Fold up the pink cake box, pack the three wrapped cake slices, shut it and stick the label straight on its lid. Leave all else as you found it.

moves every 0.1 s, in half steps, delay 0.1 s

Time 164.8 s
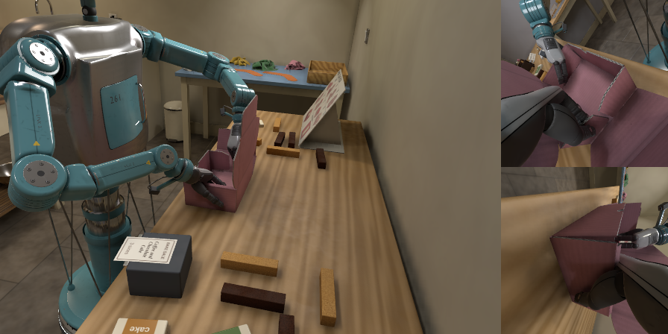C527 R486635459566570472532507594013t514540625i521569625m505568624e400588398 L499630514521597511527483595000t516462624i520450626m505450624e471565595

R503518505
R505520505
R507524504501494496500t503514495i500499499m499498499
R507526504
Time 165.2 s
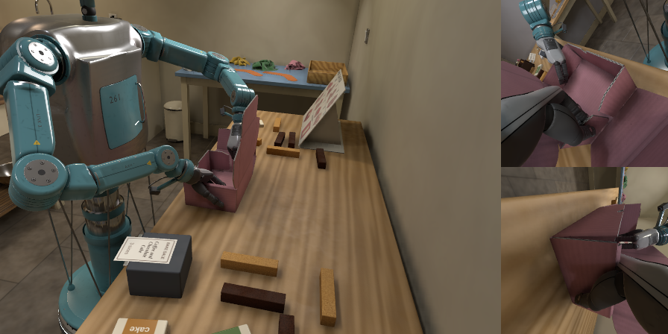C527 R486636460566571474530506595015t512538625i521568625m505567624e400588398 L499630514522597511527483595000t516462624i520450626m505450624e471565595

R507528503m500499500
R507528503499496494500
hold
Lt502474488m499501499
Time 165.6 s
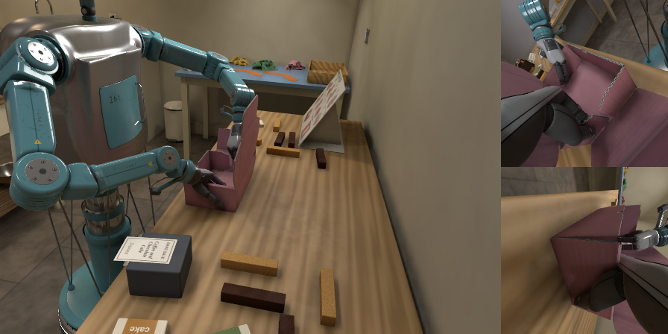C527 R486636460566571475529506595016t512536625i521568624m504566624e401587398 L499630514522597511527483595000t516462624i520450626m505450624e471566595

hold
hold
hold
hold
